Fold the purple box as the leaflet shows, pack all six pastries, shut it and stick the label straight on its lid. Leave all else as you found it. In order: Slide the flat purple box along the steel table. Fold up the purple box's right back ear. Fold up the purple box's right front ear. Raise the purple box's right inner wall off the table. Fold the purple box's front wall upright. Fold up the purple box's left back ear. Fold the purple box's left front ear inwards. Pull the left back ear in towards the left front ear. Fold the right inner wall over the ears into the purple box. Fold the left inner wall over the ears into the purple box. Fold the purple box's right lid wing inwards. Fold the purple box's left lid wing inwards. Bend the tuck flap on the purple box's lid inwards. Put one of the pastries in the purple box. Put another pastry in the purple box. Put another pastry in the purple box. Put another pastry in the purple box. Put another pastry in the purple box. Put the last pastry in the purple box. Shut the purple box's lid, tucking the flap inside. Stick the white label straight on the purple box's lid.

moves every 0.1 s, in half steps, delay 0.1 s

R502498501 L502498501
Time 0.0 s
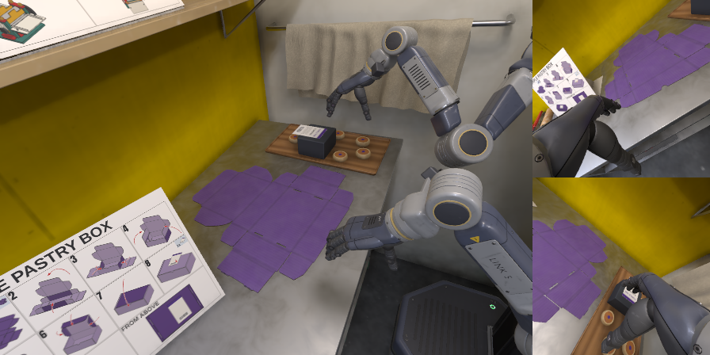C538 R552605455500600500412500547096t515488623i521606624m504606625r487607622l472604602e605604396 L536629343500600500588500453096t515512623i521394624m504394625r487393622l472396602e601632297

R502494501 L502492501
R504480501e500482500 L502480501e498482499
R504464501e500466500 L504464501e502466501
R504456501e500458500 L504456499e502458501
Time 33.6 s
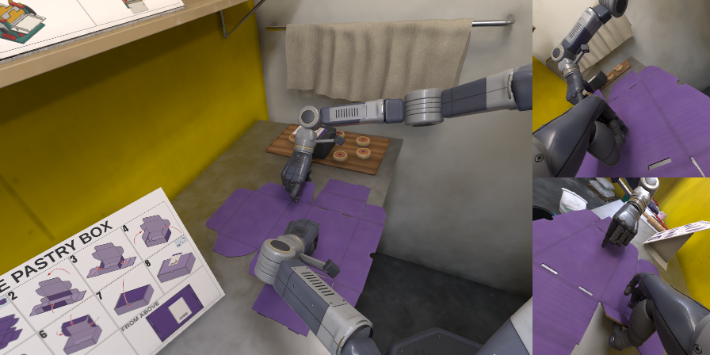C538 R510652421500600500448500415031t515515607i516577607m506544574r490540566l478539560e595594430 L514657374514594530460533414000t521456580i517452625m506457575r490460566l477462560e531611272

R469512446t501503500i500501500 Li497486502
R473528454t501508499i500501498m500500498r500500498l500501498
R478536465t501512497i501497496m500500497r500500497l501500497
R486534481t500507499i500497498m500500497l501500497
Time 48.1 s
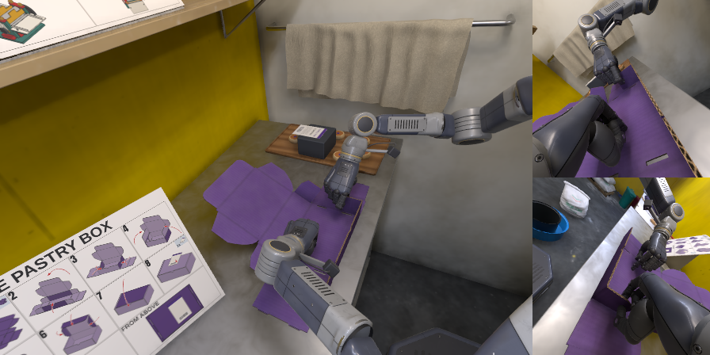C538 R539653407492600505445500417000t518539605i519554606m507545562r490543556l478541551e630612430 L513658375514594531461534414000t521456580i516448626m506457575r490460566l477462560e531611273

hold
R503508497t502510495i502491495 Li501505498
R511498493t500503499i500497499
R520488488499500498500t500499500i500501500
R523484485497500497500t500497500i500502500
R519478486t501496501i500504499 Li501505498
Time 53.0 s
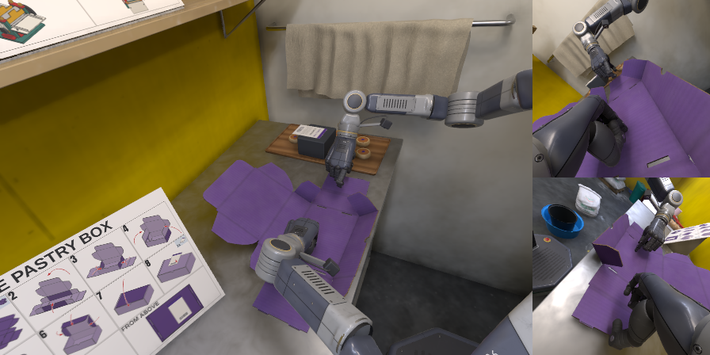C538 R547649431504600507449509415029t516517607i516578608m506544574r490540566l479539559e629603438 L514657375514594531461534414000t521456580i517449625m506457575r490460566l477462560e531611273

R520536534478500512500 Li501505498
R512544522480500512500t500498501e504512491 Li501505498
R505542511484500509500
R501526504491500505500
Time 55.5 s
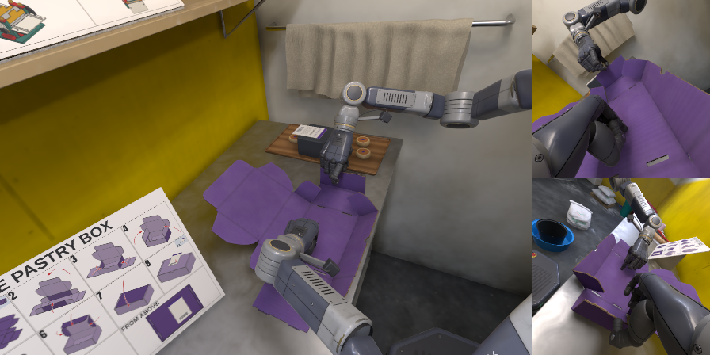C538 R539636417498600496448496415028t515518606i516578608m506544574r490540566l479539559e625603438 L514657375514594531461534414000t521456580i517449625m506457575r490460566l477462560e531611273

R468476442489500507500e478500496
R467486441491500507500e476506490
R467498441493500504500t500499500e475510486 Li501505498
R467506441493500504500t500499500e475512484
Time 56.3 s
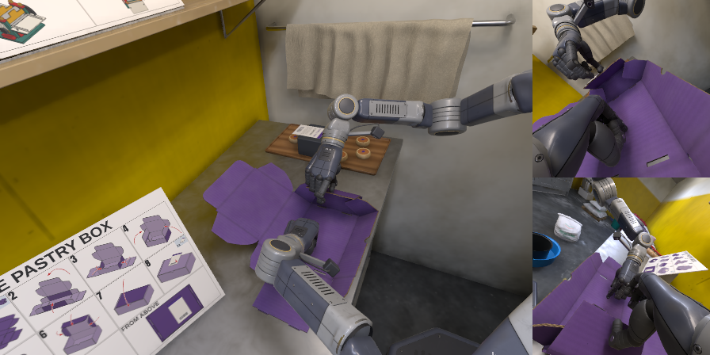C538 R526633394492599486449483416030t516516607i516578608m506544574r490540566l479539559e614605433 L514657375514594531461534414000t521456580i517449625m506457575r490460566l477462560e531611273

Li501505498
Li501505498
R504500505 Li501505498
R516496527498500501500 Li501505498
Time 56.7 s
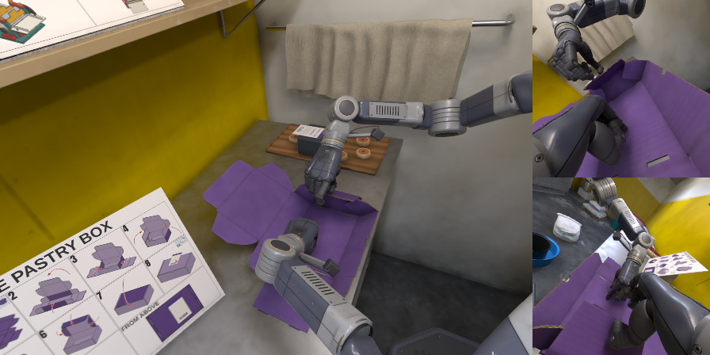C538 R525634393491599485449483416030t516516607i516578608m506544574r490540566l479539559e614605433 L514657375514594531461534414000t521456580i517449625m506457575r490460566l477462560e531611273

R529490554496500501500t500499500 Li501505498
R540490576495500504500
R546496585e545498514 Li501505498
R547510587498500501500e543496513 Li501505498
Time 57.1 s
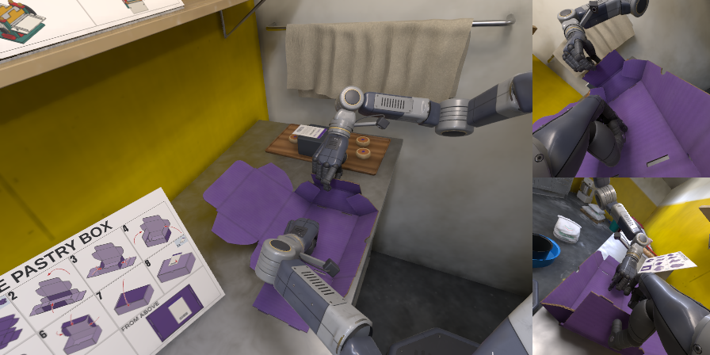C538 R533632406489598483449480416031t516515607i516578608m506544574r490540566l479539559e620606434 L514657375514594531461534414000t521456580i517449625m506457575r490460566l477462560e531611273

R544520583499502498500e537498506 Li501505498
R537510573499514498500e540502502 Li501505498
R528494557501526498500t500501500e543504499 Li501505498
R520486519503532495500e540510495 Li501505498
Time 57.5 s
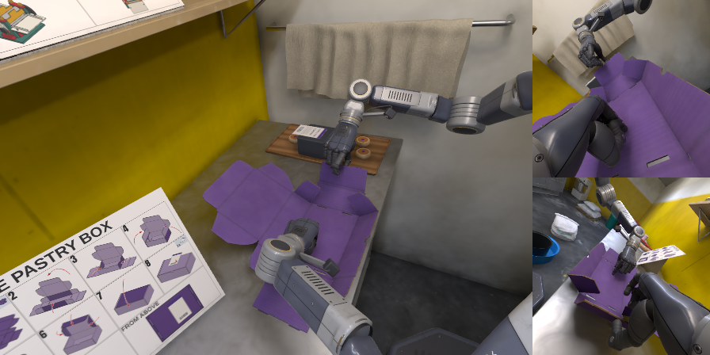C538 R542634424488598483443479420031t516515607i516578608m506544574r490540566l479539559e630606436 L514657375514594531461534414000t521456580i517449625m506457575r490460566l477462560e531611273

R512482482506534492500 Li501505498
R507482459508534490500 Li501505498
R505482449508532490500 Li501505498
R504482445506532490500 Li501505498
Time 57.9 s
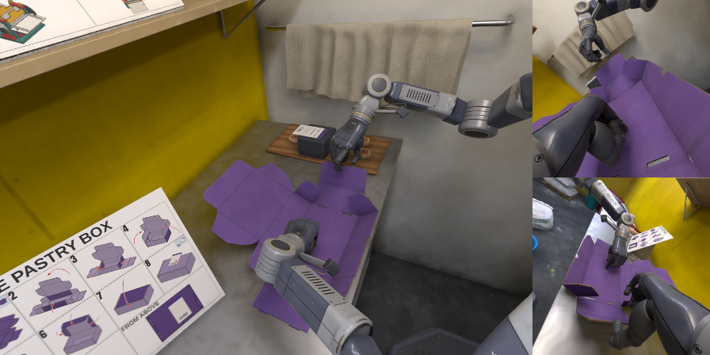C538 R545630420491599490424486437030t516516607i516578608m506544574r490540566l479539559e638609434 L514657375514594531461534414000t521456580i517449625m506457575r490460566l477462560e531611273

R504482445506534490500 Li501505498
R506484446506534490500
R506488445506534492500
R507496442505536495500e493508491
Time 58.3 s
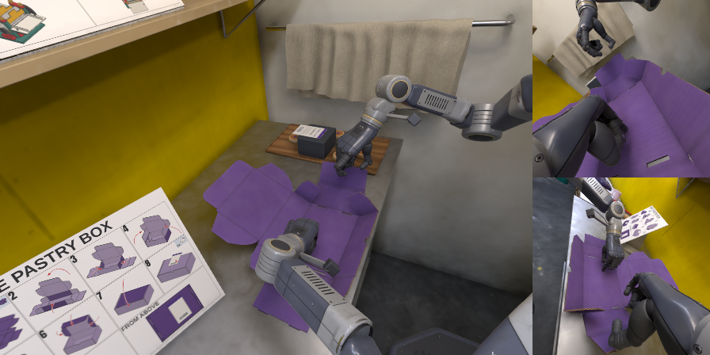C538 R547626408496600496409495458030t516516607i516578608m506544574r490540566l479539559e639611432 L514657375514594531461534414000t521456580i517449625m506457575r490460566l477462560e531611273

R508504440503536495500
R512516437502534499500
R516530436501536502500
R519538435499536504500
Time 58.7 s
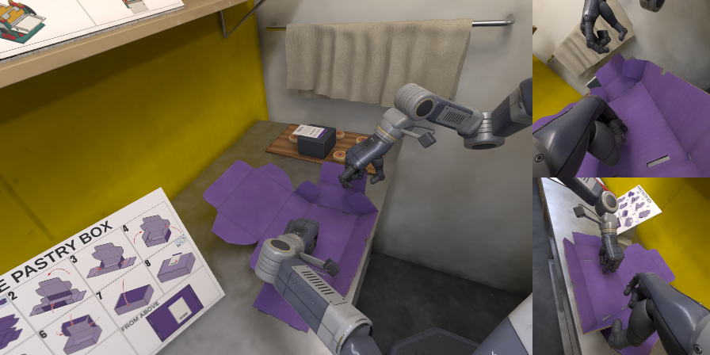C538 R549629395497600500401497484030t516516607i516578608m506544574r490540566l479539559e638615428 L514657375514594531461534414000t521456580i517449625m506457575r490460566l477462560e531611273

R519542435500534506500
R516536444500530508500
R511528456500524506500
R505518474501514502500 Li501505498
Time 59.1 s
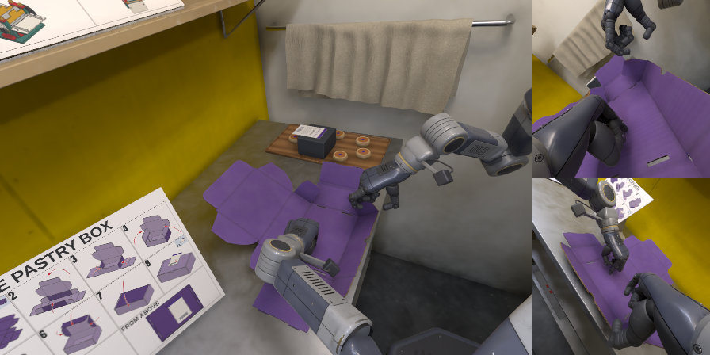C538 R553637382492600500401492508030t516516607i516578608m506544574r490540566l479539559e643625412 L514657375514594531461534414000t521456580i517449625m506457575r490460566l477462560e531611273

Li501505498
hold
hold
R500500500500500500500
hold
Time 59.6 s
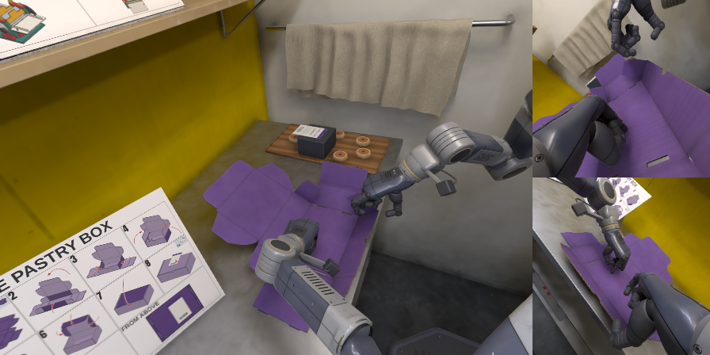C538 R553639380492600501401492512030t516516607i516578608m506544574r490540566l479539559e644626409 L514657375514594531461534414000t521456580i517449625m506457575r490460566l477462560e531611273

Re497490518
Re490480540
Re486472554 Li501505498
Re482468557
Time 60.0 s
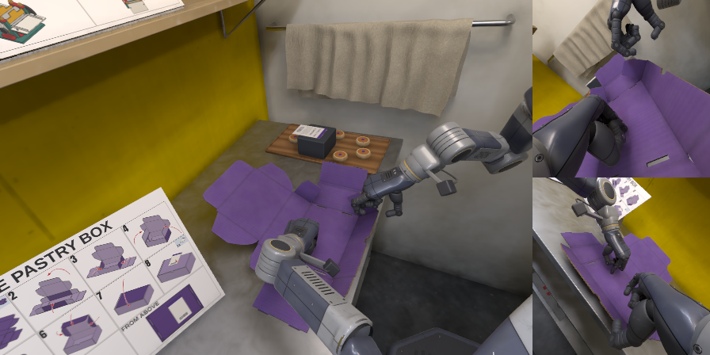C538 R553638380491600501401491512030t516516607i516578608m506544574r490540566l479539559e643624414 L514657375514594531461534414000t521456580i517449625m506457575r490460566l477462560e531611273

Re480464555 Li501505498
Re485474537
Li501505498
hold
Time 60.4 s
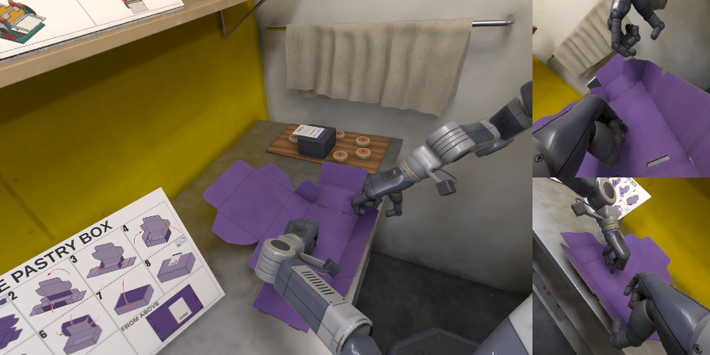C538 R553638380491600501401491513030t516516607i516578608m506544574r490540566l479539559e639617424 L514657375514594531461534414000t521456580i517449625m506457575r490460566l477462560e531611273

Li501505498
Li501505498
Li501505498
R498518499501500502500 Li501505498
R496546499501502504500 Li501505498
R496564499502504506500 Li501505498
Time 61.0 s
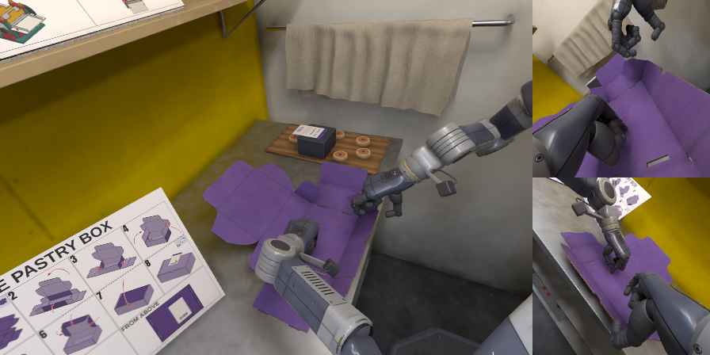C538 R553640380491600501401491512030t516516607i516578608m506544574r490540566l479539559e640617424 L514657375514594531461534414000t521456580i517449625m506457575r490460566l477462560e531611273

R493570498500504506500 Li501505498
R485556504499502504500 Li501505498
R473530514 Li501505498
R465506518501504496500t499494508i499509512 Li501505498
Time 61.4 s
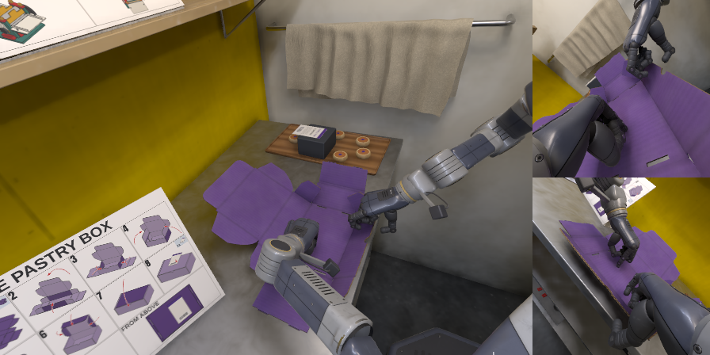C538 R551654380487599501402487515030t516516607i516578608m506544574r490540566l479539559e645617424 L514657375514594531461534414000t521456580i517449625m506457575r490460566l477462560e531611273

R468492519498510486500t499490515i499510517 Li501505498
R474488518496514478500t500489515 Li501505498
R477488515495514474500t499493509 Li501505498
R480490512493512475500t501496504i500502502 Li501505498
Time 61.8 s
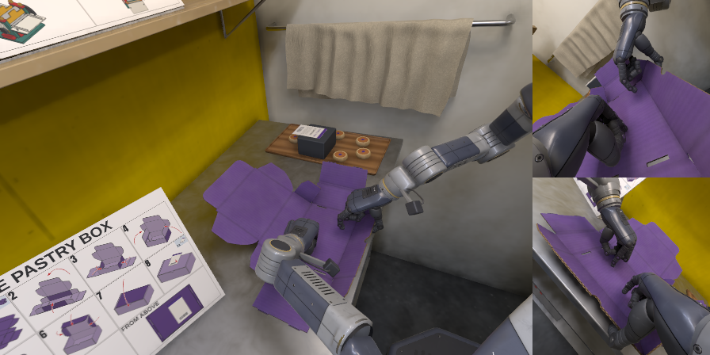C538 R545653384496600500402496521044t515507621i515589623m506544574r490540566l479539559e637621420 L514657375514594531461534414000t521456580i517449625m506457575r490460566l477462560e531611273

R481492514493512475500t500500501 Li501505498
R479492514493514475500 Li501505498
R479494514493514475500t502503500 Li501505498
R479496514491514474500t503503500 Li501505498
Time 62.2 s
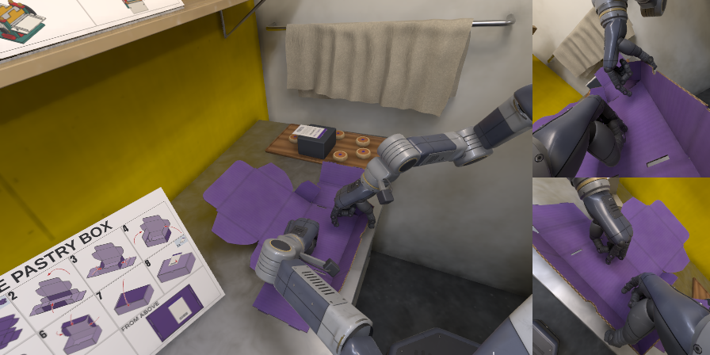C538 R542651387516599494406517530052t515500624i515591625m506544574r490540566l479539559e623620419 L514657375514594531461534414000t521456580i517449625m506457575r490460566l477462560e531611273

R479498514491514474500t502504500e444470513 Li501505498
R483498513491514474500t500504500e447470512 Li501505498
R484502511488514472500 Li501505498
R485506506487512475500t499503501 Li501505498
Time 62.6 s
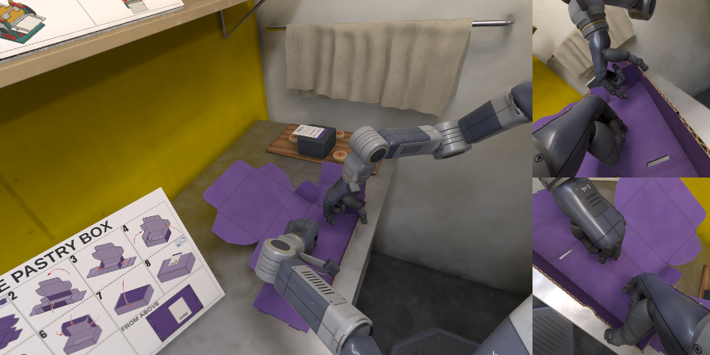C538 R539650389535593484415538538050t517502624i515591625m506544574r490540566l479539559e610614422 L514657375514594531461534414000t521456580i517449625m506457575r490460566l477462560e531611273

R489508505490512480500 Li501505498
R493514504494508485500t500504501 Li501505498
R497524503 Li501505498
R501528502t502506501 L504516493i501505498
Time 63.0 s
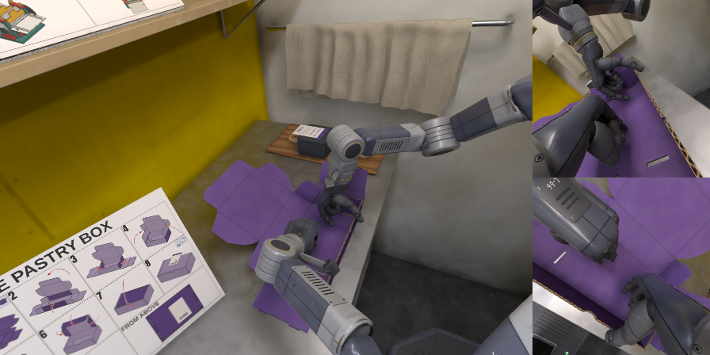C538 R537651389546585475425553540051t514501624i515589625m506544574r490540566l479539559e603612421 L514657375514594531461534414000t521456580i517449625m506457575r490460566l477462560e531611273

Rt502507501i501505500 L505480495i501505498
Rt502508501i501508500 L501442487493496498500i501505498e481474476
R509522495t502510501i501511500 L494412471492488494500i500501500
Ri501514500 L493414452487482491500i499497501
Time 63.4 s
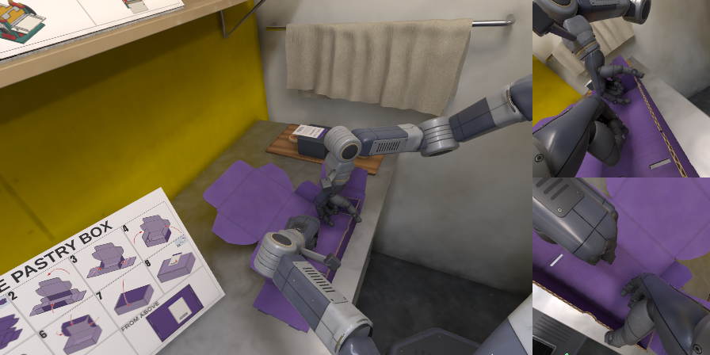C538 R535652390546585474425553540049t514499624i515582625m506544574r490540566l479539559e603612421 L514652374514595528462531413000t521457580i518455623m506457575r490460566l477462560e529609270

Rt502511501i501515500 L492426440484476486500
Ri501516499 L490434432481472484500e497462443
Rt502510500i501517498 L487438431481472482500e497458443
Ri502518498 L487440431481472482500e498458449
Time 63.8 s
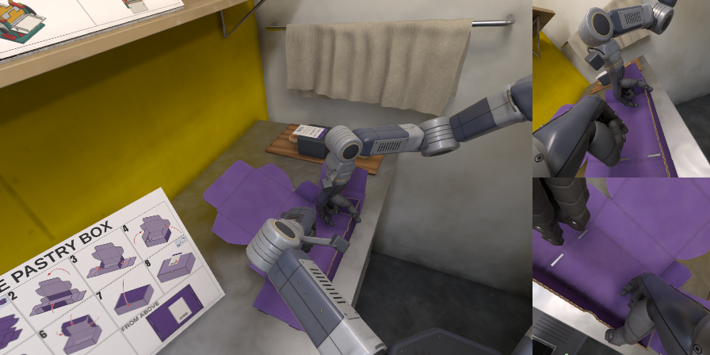C538 R536651390545585474425552541046t515502624i515584626m506544574r490540566l479539559e603612421 L512634360518596520481523405000t521456580i517453624m506457575r490460566l477462560e528601258

Ri502519498 L486438433481470482500e501458450
Ri502520498 L486438433481472482500e504456453
Rt503508501i502521497 L486442435483474484500e505454457
Rt503507501i502522497 L489450445486476485500
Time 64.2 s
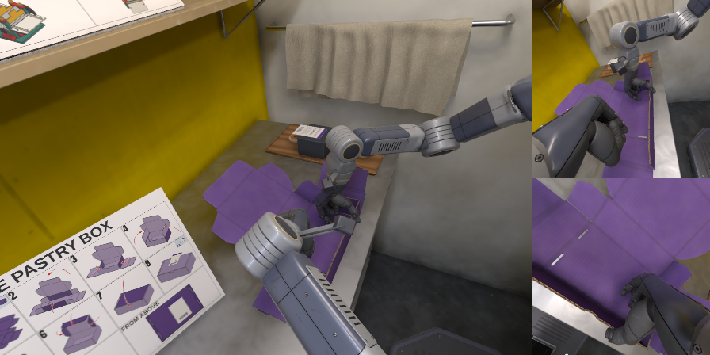C538 R536651390545585474425552541045t515505624i515585626m506544574r490540566l479539559e604612421 L510620345527596511505510401000t521456580i517452624m506457575r490460566l477462560e528592247

Ri502523496 L491464461489482489500
Rt503506501i502524496 L494478479492490494500
Rt503506501i502525495 L498492492
hold
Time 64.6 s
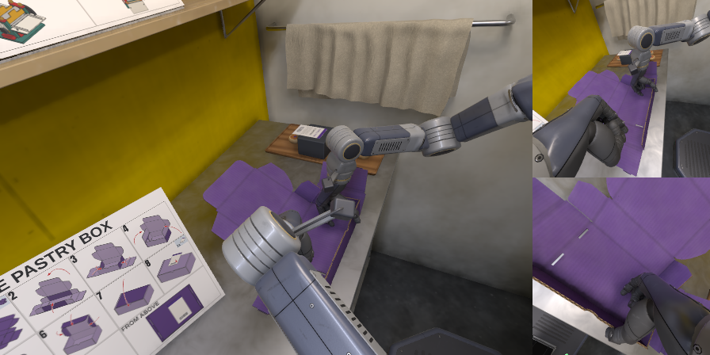C538 R536651390545585474425552541044t516505624i515585626m506544574r490540566l479539559e604612421 L508612335533594507519501402000t521456580i517452624m506457575r490460566l477462560e529585241

Rt503506501i503527495
Ri503527494
Rt503505500i503528494
Ri503529493 L497502503
Ri503529493 L495504504
Rt502504500i503530493 L495504504
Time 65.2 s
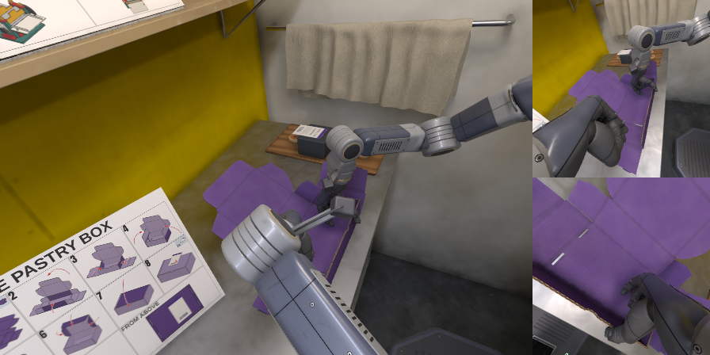C538 R536651390545585474425552541045t517505624i515586625m506544574r490540566l479539559e604612421 L508612335533594507519500402000t521456580i517452624m506457575r490460566l477462560e529585241

Rt502503501i503531493
hold
hold
Rt502503500i503531492
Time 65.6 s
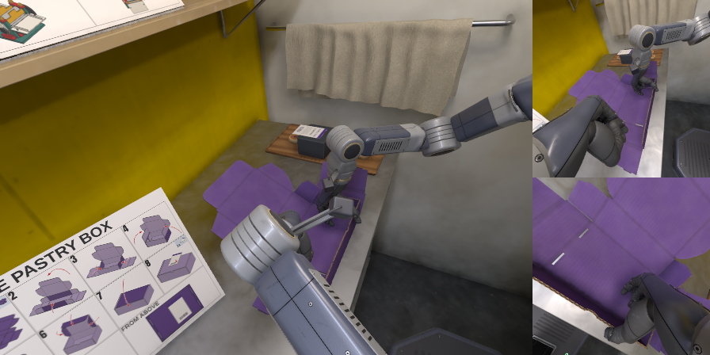C538 R536651390545585474425552541046t517504625i515587626m506544574r490540566l479539559e604612421 L508612335533594507519500402000t521456580i517452624m506457575r490460566l477462560e529585241

Ri503532492
Lt500499503i499496501
Ri503532491 Lt499501517i498481504
Ri503533491 Lt497519538i498461503l501500500
Rt501502500i503534490 Lt495548540i499451499
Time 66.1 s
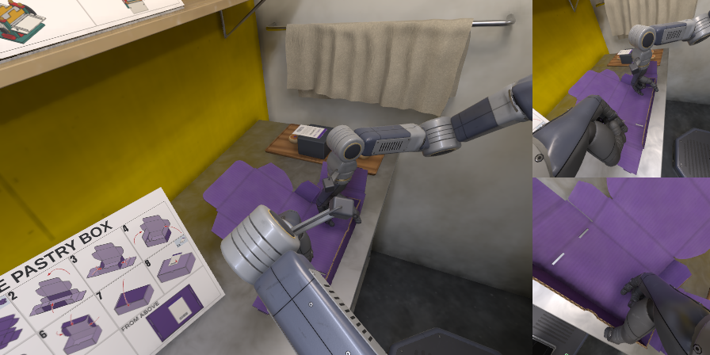C538 R536651390545585475425552541046t517504624i515587626m506544574r490540566l479539559e604612421 L508612335533594507519500402000t521455585i516447626m506457575r490460566l477462560e529585241

R502526499 Lt495554526l501499500
Lt497536508i500477495
Lt499517498
Lt500506499
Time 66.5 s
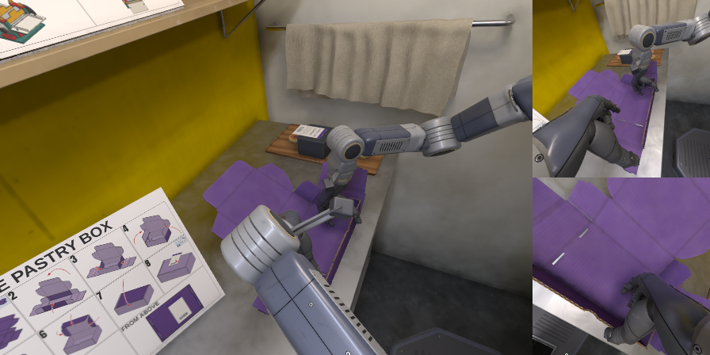C538 R537651390545585475425552541047t517504624i515587625m506544574r490540566l479539559e604612421 L508612335533594507519500402063t515506625i515399625m506457575r490460566l478461560e529585241

Lt500504499
Ri503534491
Rt501502501
Ri503534490
Ri503535490
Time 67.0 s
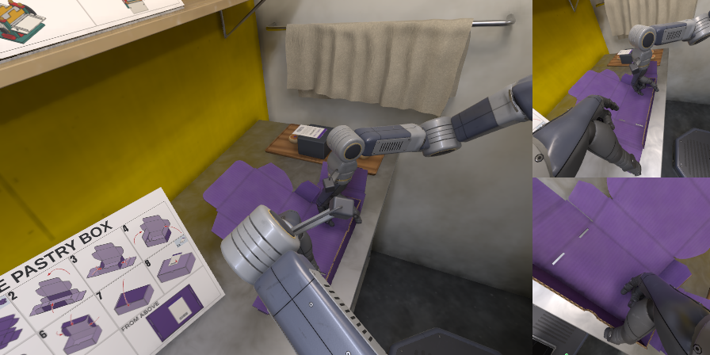C538 R537651389545586475425552541047t517503624i515588626m506544574r490540566l479539559e604612421 L508612335533594507519500402071t515512623i515395623m506457575r490460566l478461560e529585241

hold
Rt501503500
hold
Rt500501500i502522495
Rt499504500i501503499m500500499r500500499l500500499
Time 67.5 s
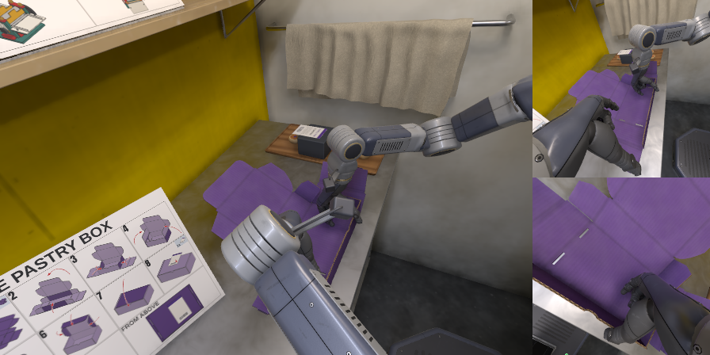C538 R537651389545586475425552541048t517503625i515588626m506544574r490540566l479539559e604612421 L508612335533594507519500402071t515512623i515395623m506457575r490460566l478461560e529585241

Rt498505501i500499500m500500497r500500497l500500497
Rt498505500
Rt499504501i500504501m500500497r500500497
Ri501506500m500500497r500501498l500501499
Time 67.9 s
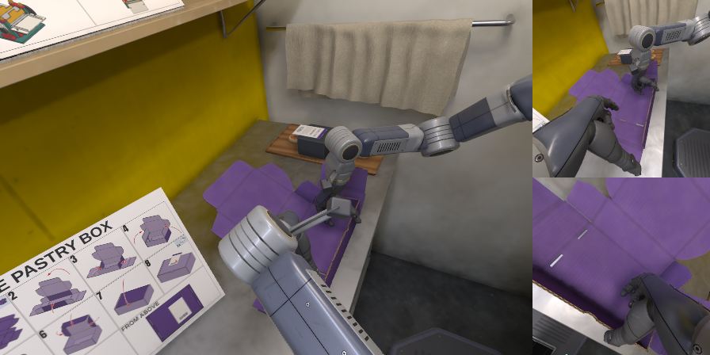C538 R535652390545585474425552541049t515499624i514582625m507544572r490540564l479539557e603612421 L507612335534594507519500402071t515512623i515395623m506457575r490460566l478461560e529585241

Rt500507501i501506500
Rt500508501i501504500r500501498l500501499
Rt500511501i501501501m500500498r500501498l500500498
Rm500500497r500500497l500501498
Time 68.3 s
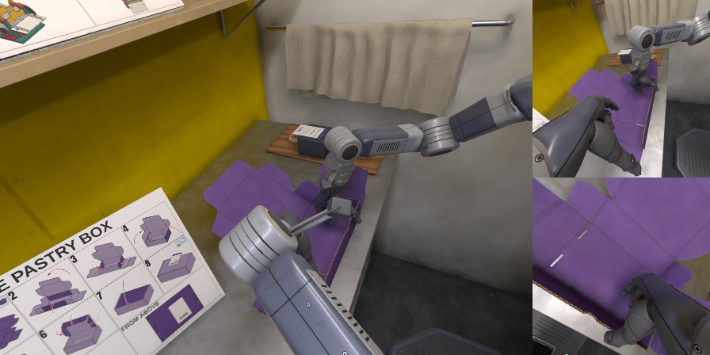C538 R535652390545585474425552541049t515499624i514582625m507544569r490541562l478540556e603612421 L507612335534594507519500402071t515512623i515395623m506457575r490460566l478461560e529585241

Rt500510501i501502501r500501497l500501498
Rt500509501i501504500
Rt500507501i501505500
Rt500505501i501507500m500500501r500500501l501499501
Ri500508500m500500502r500499502
Rm500500503r500499503l501499502
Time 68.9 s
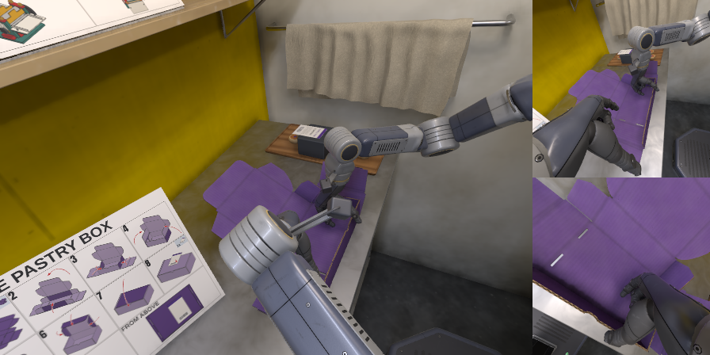C538 R536652390546585474425553541047t515500624i515581625m507544566r490542558l478541553e603612421 L507612335534594507519500402071t515512623i515395623m506457575r490460566l478461560e529585241

Rt500508501i500506501m500500502
Rt500509501i500504501m500500499r499500500l500500499
Rt500510501i501503501r499501498
Rm500500497
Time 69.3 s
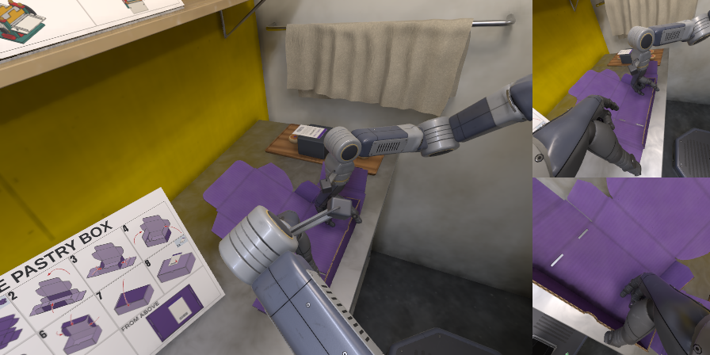C538 R536652390546585474425553541048t515499624i514580626m507544569r490541561l479540555e603612421 L507612335534594507519500402071t515512623i515395623m506457575r490460566l478461560e529585241

Rr500501498l500501499
Ri501504500
Rt500508501
Rt500507501i500506500
Rt500506500i500507500m500500501r500499501l501499501
Rt500506501m500500502r500499502 L497506503499496498500t500495501i500513502
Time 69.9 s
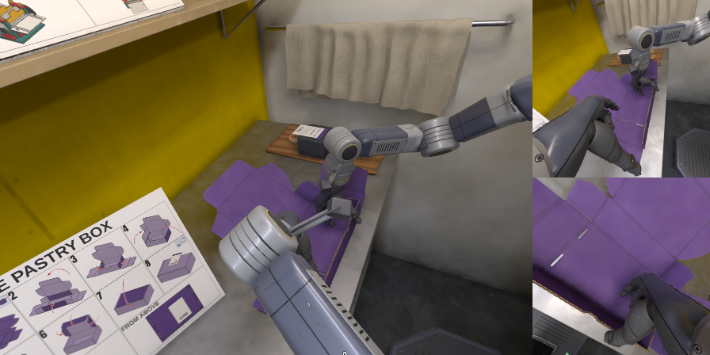C538 R536652390546585474425553541048t515500624i515581625m507544566r490542558l478541553e603612421 L507612335534594507519500402071t515512623i515395623m506457575r490460566l478461560e529585241

Rl501499502 L484520511503488495500t500489501i500519496
Rt500504501i501508501m500500502r500500502 L471532516508478492500t500489501i500517495
Rm500500502l500500502 L464542520509470489500t500489499i500514485
Rt500506501i500507501m500500502r500500502 L460546521509468487500t500489493i501511486e512532507
